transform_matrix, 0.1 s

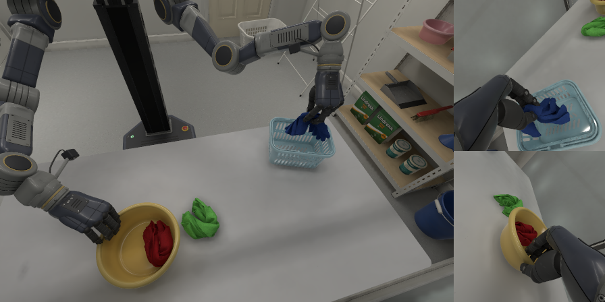R 728 -52 71, 27 11 -96, 42 88 22, 6, tips 16 34 125, 21 56 126, 4 54 125, -12 54 122, -28 51 109. L 576 552 194, -1 -1 -100, -98 18 1, 0, tips 13 -35 125, 27 -49 125, 5 -52 126, -10 -43 56, -22 -42 51. Camera 934 175 633, -54 18 -82, 25 97 5
right matrix: -0.867 0.418 0.271 0.728 0.460 0.881 0.112 -0.052 -0.192 0.222 -0.956 0.071; gripper: 0.006; thumb: 0.016 0.034 0.125; index: 0.021 0.056 0.126; middle: 0.004 0.054 0.125; ring: -0.012 0.054 0.122; little: -0.028 0.051 0.109
left matrix: -0.184 -0.983 -0.014 0.576 -0.983 0.185 -0.010 0.552 0.012 0.012 -1.000 0.194; gripper: 0.000; thumb: 0.013 -0.035 0.125; index: 0.027 -0.049 0.125; middle: 0.005 -0.052 0.126; ring: -0.010 -0.043 0.056; little: -0.022 -0.042 0.051

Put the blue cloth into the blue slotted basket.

right matrix: -0.867 0.419 0.270 0.728 0.460 0.881 0.109 -0.052 -0.192 0.219 -0.957 0.071; gripper: 0.000; thumb: 0.016 0.050 0.120; index: 0.021 0.045 0.123; middle: 0.004 0.051 0.124; ring: -0.012 0.051 0.121; little: -0.028 0.052 0.109
left matrix: -0.184 -0.983 -0.010 0.576 -0.983 0.184 -0.005 0.553 0.007 0.009 -1.000 0.150; thumb: 0.018 -0.068 0.111; index: 0.020 -0.037 0.119; middle: 0.005 -0.036 0.118; little: -0.021 -0.041 0.051
